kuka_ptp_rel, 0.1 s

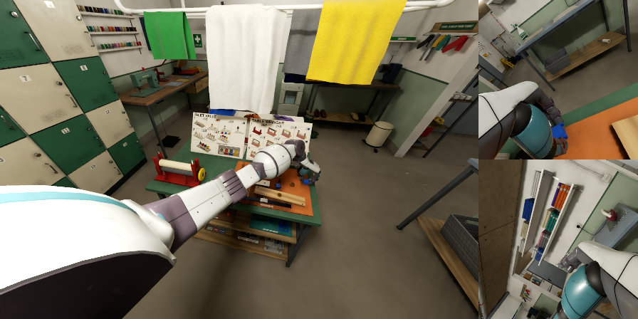R joints -28 20 50 136 52 -12 87, 397 -562 411, 91 39 15, 39 -92 3, 119, tips 21 -14 152, 30 130 154, 6 130 155. L joints 65 15 -34 48 61 -64 -50, 898 134 56, 1 1 -100, -56 83 0, 24, tips 22 -36 153, 30 -80 154, 6 -81 154. Torso joints 539. Base. Head 37 39. Camera 135 52 748, 62 47 -63, 61 -79 0

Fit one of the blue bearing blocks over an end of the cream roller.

R: PTP_REL {A1 -0.04, A2 0.00, A3 -0.10, A4 -0.07, A5 -0.04, A6 0.01, A7 -0.05}
L: PTP_REL {A1 -2.42, A2 2.82, A3 -0.32, A4 6.65, A5 -3.09, A6 1.63, A7 6.47}
L: GRIP(9.3)
L: SET_thumb({thumb_x -0.1, thumb_y 1.0, thumb_z 0.0})
